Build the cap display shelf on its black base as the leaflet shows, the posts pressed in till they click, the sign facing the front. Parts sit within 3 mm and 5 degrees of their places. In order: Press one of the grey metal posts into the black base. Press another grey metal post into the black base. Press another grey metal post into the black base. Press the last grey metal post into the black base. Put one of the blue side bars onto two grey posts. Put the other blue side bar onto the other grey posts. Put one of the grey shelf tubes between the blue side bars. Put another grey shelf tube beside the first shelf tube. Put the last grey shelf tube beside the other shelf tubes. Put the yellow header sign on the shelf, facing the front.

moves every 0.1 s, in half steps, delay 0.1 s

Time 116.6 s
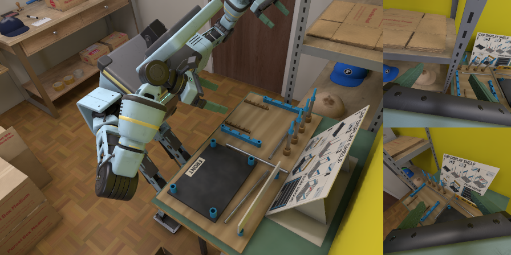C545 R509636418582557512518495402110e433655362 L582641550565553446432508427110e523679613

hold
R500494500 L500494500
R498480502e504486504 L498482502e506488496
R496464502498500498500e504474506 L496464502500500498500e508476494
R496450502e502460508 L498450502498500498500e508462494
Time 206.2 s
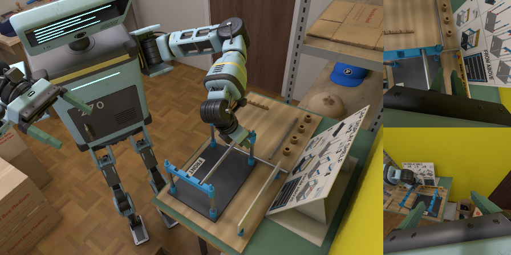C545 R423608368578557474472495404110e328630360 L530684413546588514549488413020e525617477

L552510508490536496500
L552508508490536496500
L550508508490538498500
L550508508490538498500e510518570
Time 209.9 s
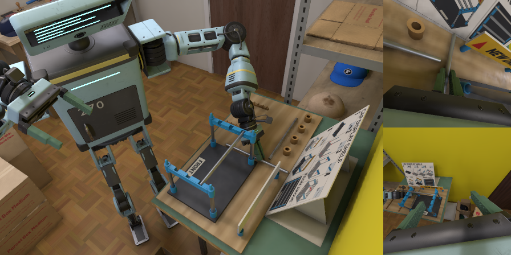C545 R423608368578557474472495404110e328630360 L547728431530576443445465424011e528643526

L502488500
L504466502
L506442508
L510424516
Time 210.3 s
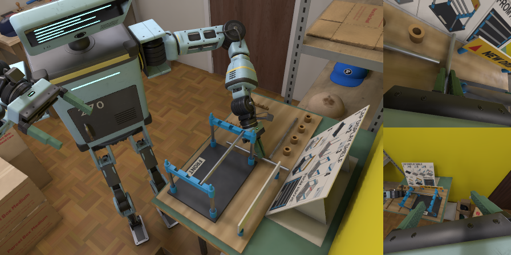C545 R423608368578557474472495404110e328630360 L548723431530576443445465424011e527642527

L516412522
L518406524502498502500
L510402518502494500500
L496400506502486498500
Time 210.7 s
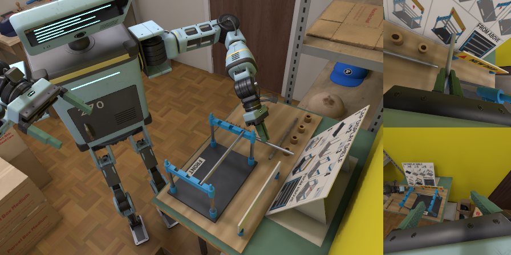C545 R423608368578557474472495404110e328630360 L551704436531577444446466423011e523640538

L484402494504478498500
L476404486506472498500
L470410482508468498500
L466422482508464498500
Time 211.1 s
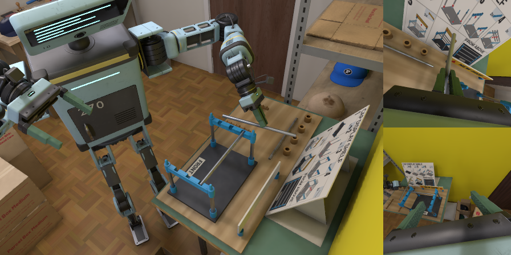C545 R423608368578557474472495404110e328630360 L547683435541578452459469414011e523638539

L464436482508464498500
L464450482508464498500e524466420
L464466484508464500500
L464476484508464500500
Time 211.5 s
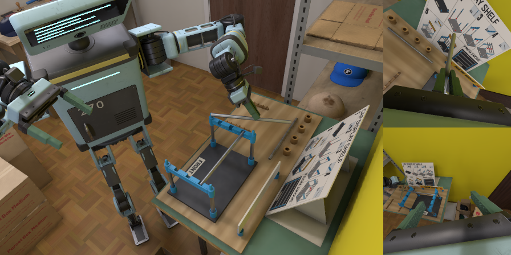C545 R423608368578557474472495404110e328629360 L539670432552580469483474405011e528633525

L462490484510464500500
L462494484508464500500
L460498486508466500500
L460500486508466502500e496474418
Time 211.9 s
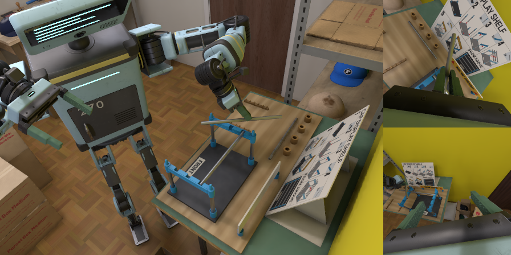C545 R423608368578557474472495404110e327629360 L531668428557582489509480402011e530627507

L460502484508466504500e492472422
L460500484508464504500e486470422
L458500484506464504500e482466430
L458504486506466504500e478466434
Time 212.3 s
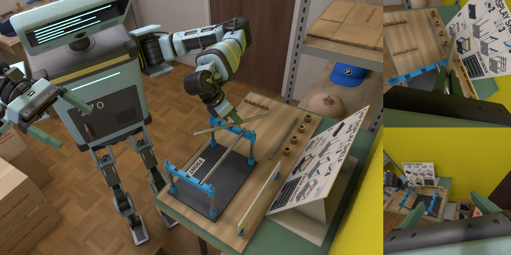C545 R423608368578557474472495404110e328630360 L522668425555583509535487407011e529622490

L458506486506466504500e476468438
L458508484506464506500e474470440
L458510484506466506500e472472444
L456516484506466506500e472480446
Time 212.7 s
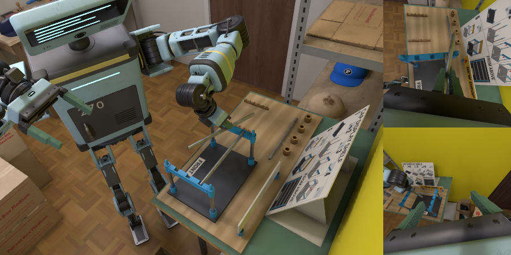C545 R423608368578557474472495404110e328630360 L513670422547584526558493419011e524615476

L456524484504466506500e470482448
L456534484504466508500e470486450
L466538486504472506500e480502460
L478544490502482504500e492518474
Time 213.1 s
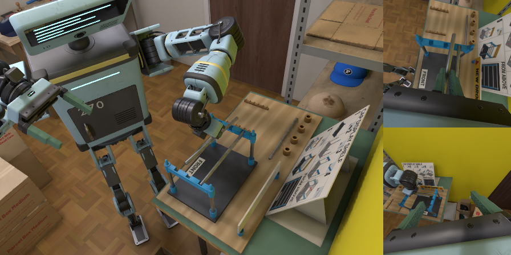C545 R423608368578557474472495404110e328629360 L504676418534585540577499436011e517611465

L490536496500492502500
hold
hold
hold
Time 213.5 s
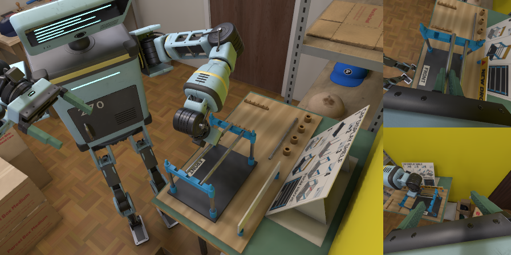C545 R423608368578557474472495404110e328630360 L502681418531585543581500441011e516613461

L500500500
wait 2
L498506500500498500500
L496512500
L498518500
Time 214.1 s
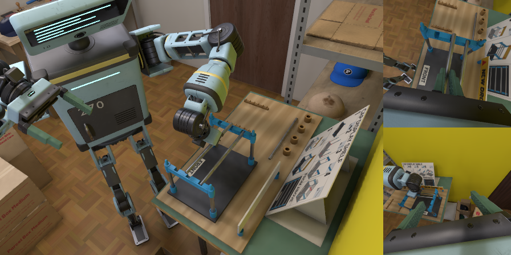C545 R423608368578557474472495404110e328630360 L501682418531585543581500441011e516614461

L500522502498500502500
L504516504
L506508508500500500500
L504504506502500498500
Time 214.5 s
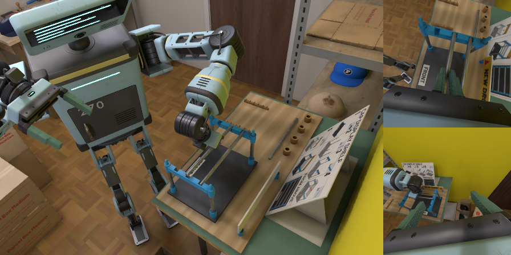C545 R423608368578557474472495404110e328630360 L502686418530586542581500441011e517616461

L502506502
L500510500504500496500
L500512500506500496500
L500512500506500496500
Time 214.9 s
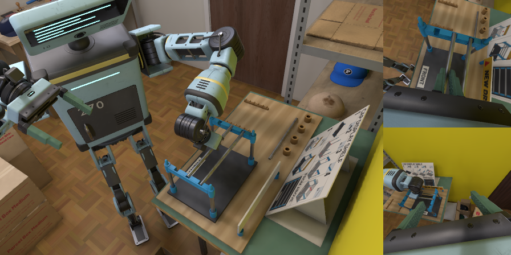C545 R423608368578557474472495404110e328630360 L502688419532584544581500441011e517617460

L498510498
hold
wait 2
L500500500
hold
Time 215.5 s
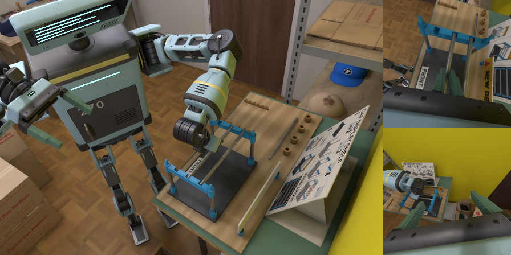C545 R423608368578557474472495404110e328630360 L502689418533582546581500441011e516618458

hold
hold
L500500500500500500513
hold
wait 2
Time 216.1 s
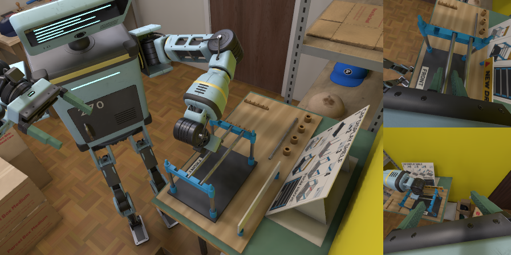C545 R423608368578557474472495404110e328630360 L502689418533582546581500441024e516618458

L500490498
L498466498
L508452510500500500496
L532464542
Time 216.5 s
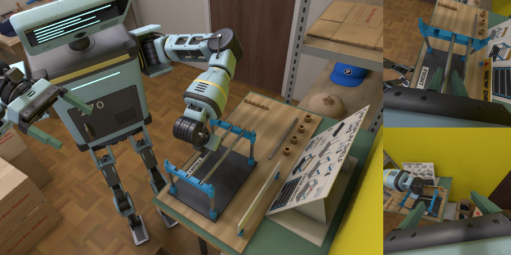C545 R423608368578557474472495404110e328630360 L502686418533582546581500441024e516616459

L554482572
L566494584e540494592
L568500584
L568506580
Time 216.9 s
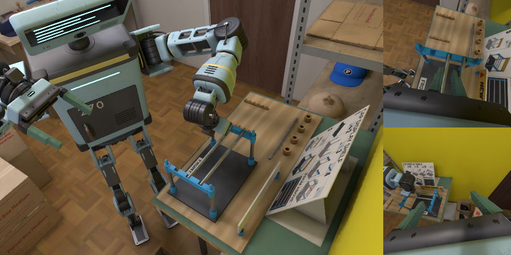C545 R423608368578557474472495404110e328630360 L512681431533583546581500441020e523614474

L570512576
L576518572
L580528566
L582538556e508524566
